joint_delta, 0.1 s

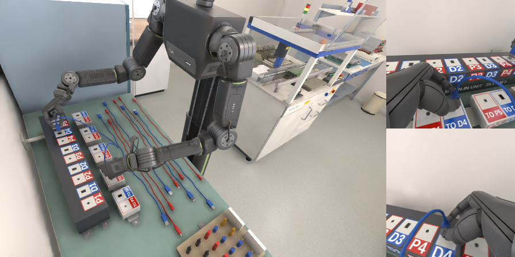R joints 16 14 -3 76 59 -53 1, 575 -162 129, 3 71 -71, 100 -2 2, 4, tips 13 27 104, 13 51 105, 5 38 53, -8 36 47, -18 35 44. L joints -2 15 -15 92 49 -39 16, 475 84 81, 3 -72 -69, -100 -5 1, 4, tips 13 -28 104, 13 -51 105, 5 -38 54, -8 -36 48, -18 -35 44. Torso joints 933. Base. Camera 611 612 743, -56 -53 -64, -77 61 18

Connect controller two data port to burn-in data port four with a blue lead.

R497497503495505511490496t501507498i501494498m500500500r500500500l499500500 L506509494486537503478496t502494498i501506498m500500500r500501499l501500500
